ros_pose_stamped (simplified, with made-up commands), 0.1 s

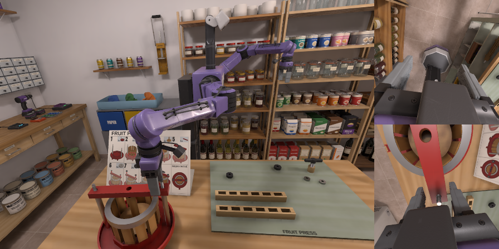R -28 -794 230, 0 1 -100, -22 98 1, 51. L 545 214 368, 0 0 -100, 22 -98 0, 94. Base. Camera 199 -1191 625, -25 88 -40, 97 24 -7
right_pose: {position: {x: -0.0282, y: -0.7941, z: 0.2299}, orientation: {x: 0.111, y: -0.994, z: -0.005, w: 0.001}}
right_gripper: {position: 0.0509}
left_pose: {position: {x: 0.5451, y: 0.2143, z: 0.3677}, orientation: {x: -0.994, y: -0.109, z: -0.001, w: 0.001}}
left_gripper: {position: 0.0940}
base: {forward: 0.0000, left: 0.0000, turn_left: 0.000}

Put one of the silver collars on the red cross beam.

right_pose: {position: {x: 0.0333, y: -0.7800, z: 0.2137}, orientation: {x: 0.111, y: -0.994, z: -0.009, w: 0.000}}
left_pose: {position: {x: 0.5437, y: 0.2141, z: 0.3685}, orientation: {x: -0.994, y: -0.109, z: -0.001, w: 0.000}}
base: {forward: -0.0002, left: 0.0000, turn_left: 0.000}
